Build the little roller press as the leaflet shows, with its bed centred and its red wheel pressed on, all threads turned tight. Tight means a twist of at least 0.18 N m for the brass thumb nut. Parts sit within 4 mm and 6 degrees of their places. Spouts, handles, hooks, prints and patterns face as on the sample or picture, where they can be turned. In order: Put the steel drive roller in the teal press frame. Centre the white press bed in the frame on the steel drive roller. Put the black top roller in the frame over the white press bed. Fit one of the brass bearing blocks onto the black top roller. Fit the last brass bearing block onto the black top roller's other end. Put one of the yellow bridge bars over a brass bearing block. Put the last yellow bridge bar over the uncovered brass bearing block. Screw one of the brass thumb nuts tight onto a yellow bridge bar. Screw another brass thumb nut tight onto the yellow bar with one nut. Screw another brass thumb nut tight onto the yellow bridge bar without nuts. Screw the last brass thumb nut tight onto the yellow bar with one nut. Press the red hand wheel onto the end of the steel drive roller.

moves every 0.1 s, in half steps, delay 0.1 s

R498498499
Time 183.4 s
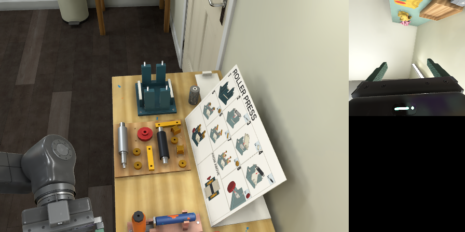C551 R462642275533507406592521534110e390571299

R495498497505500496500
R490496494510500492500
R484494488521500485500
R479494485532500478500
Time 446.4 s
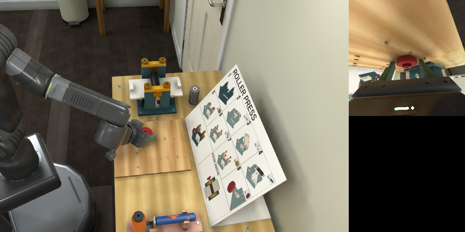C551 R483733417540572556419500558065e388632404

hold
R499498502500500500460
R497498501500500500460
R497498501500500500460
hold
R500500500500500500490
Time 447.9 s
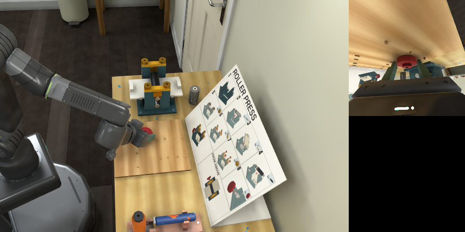C551 R483733417540572557419500558054e388632404

R499466497498496496500
R501466498487480480500
R502478497475462464500
R503486495467450454500
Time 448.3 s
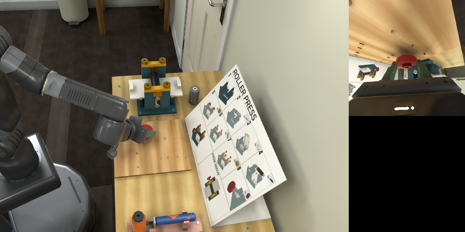C551 R483727416542572556412516545054e384631405

R503488495465446450500
R503488495463446449500
R501490494462446451500
R501490494460446450500
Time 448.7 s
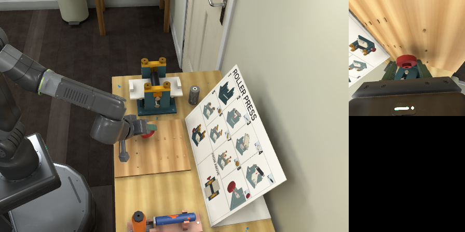C551 R484725415546570554414551506054e383630405

R503492495460446450500
R503492495459446452500
R503494495457448452500
R502496492457448452500
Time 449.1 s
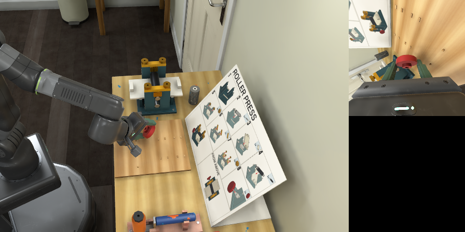C551 R485723414550569553445572457054e381630405

R502500492457448452500
R502504492455448451500
R501504494454448453500
R503504495454448453500
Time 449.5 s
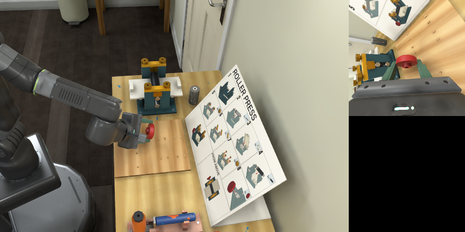C551 R486724412555567550501559420054e380630405

R504506493453448455500
R504508493453450455500
R501508494455454458500
R500508496463462465500
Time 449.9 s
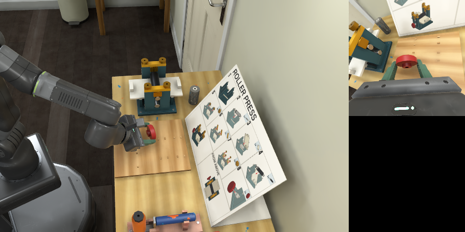C551 R487725411558565549542527413054e381630404

R501506498470470472500
R501510498481480481500
R499514497489490491500
R499516497496496495500
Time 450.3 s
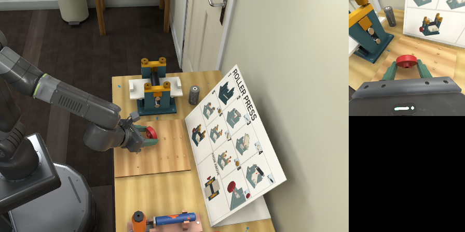C551 R487728410560564548561501421054e383630404

R498516499
hold
R499502502
hold
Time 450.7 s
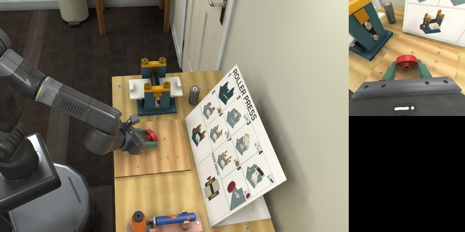C551 R487730410561564548562500421054e384631403

hold
R498500499498500499518
hold
R499498502
R499498502
hold
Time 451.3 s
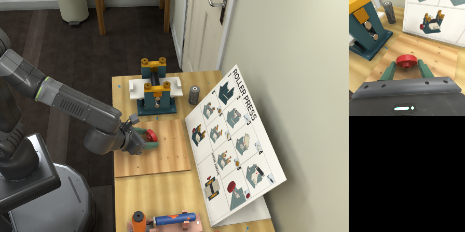C551 R487731409561564547562500421071e384631403

hold
R497500501499500502500
R497500501494500510500
R499498502487500518500
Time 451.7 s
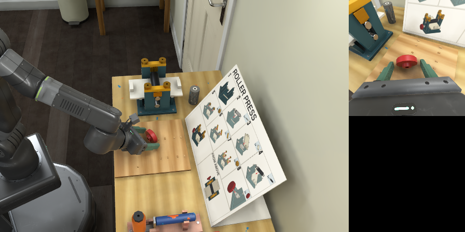C551 R487731409561564547562500421072e384631403

R499498502482498522500
R499498502480500525500
R499498502478500529500
R499498502478500529500
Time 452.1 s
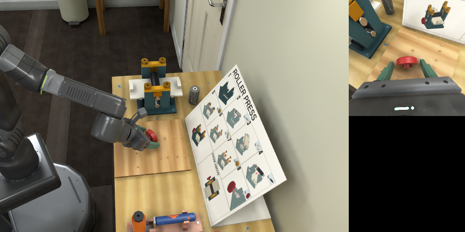C551 R487730409549578539562500422072e384631406

R498500499478500529500
R498500499478500529500
R500500500476500528500
R499498502476500528500
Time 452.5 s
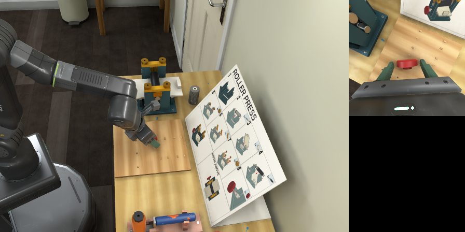C551 R487730409530592525562501422072e388632409

R497498501478500529500
R498500499478500529500
R498500499478500529500
R497500501478500529500
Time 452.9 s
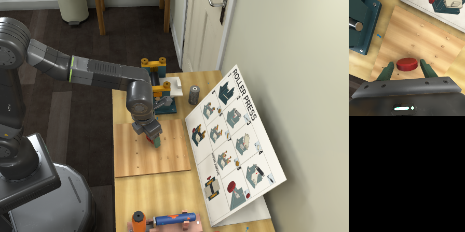C551 R487730409510599508562500422072e397635412

R497500501478500529500
R498500499478500529500
R497500501480500525500
R497500501484500518500
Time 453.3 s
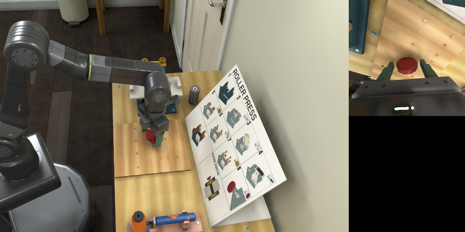C551 R487730409486599490562500421072e409641417

R497498501491500511500
hold
hold
hold
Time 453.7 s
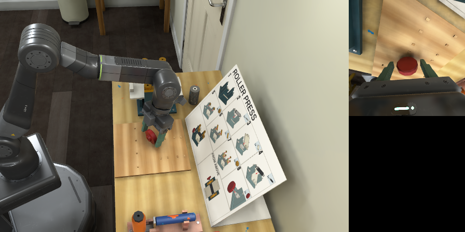C551 R487731409479597484562500421072e412643419

hold
R498500499500500500460
R498500499500500500460
R497498501500500500460
hold
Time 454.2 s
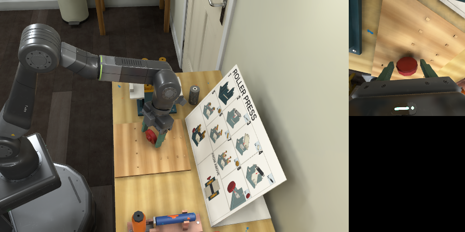C551 R487731409479597484562500421066e412643419

R497498501500500500460
R498498499500500500490
R498498499500500500490
R499498502500500500490
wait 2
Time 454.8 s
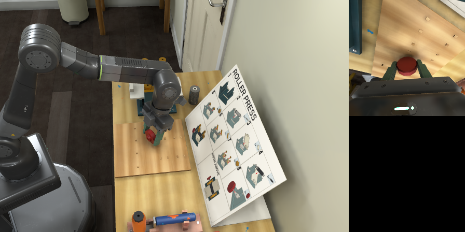C551 R487731409479596484562501421054e412643419

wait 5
R497498498
hold
hold
hold
R497482501
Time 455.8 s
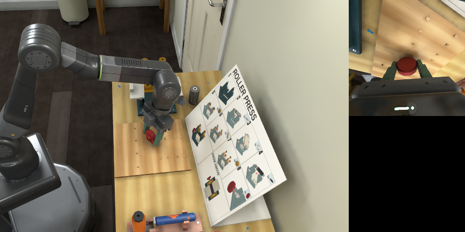C551 R487731409479596484562501421054e412643419

R497462501
R497442505499498497500
R498432511499496497500
R498416522500490496500
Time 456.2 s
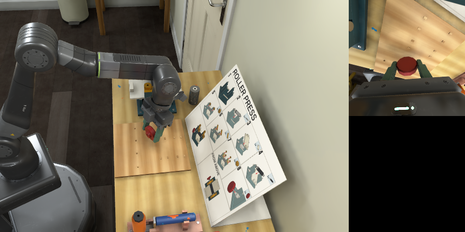C551 R487722410480597484563500422054e408641418

R498404529501484494500
R497398536501482491500
R498400541501482491500
R498408553499478490500
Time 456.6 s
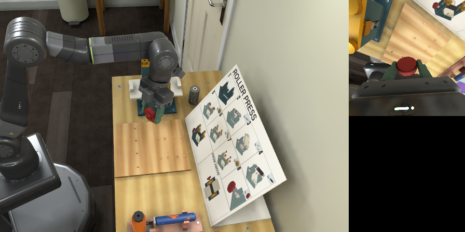C551 R487704415486597483570497428054e403638420

R497420566499476490500
R495436581498474487500
R496452591498474487500
R495472600497472486500
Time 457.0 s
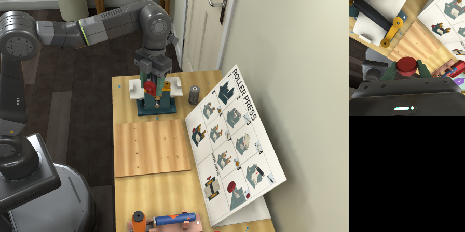C551 R486687429497598480581491442054e398636424

R494488605496470488500
R494494605494470487500
R494498605494470487500
R494500605492470486500
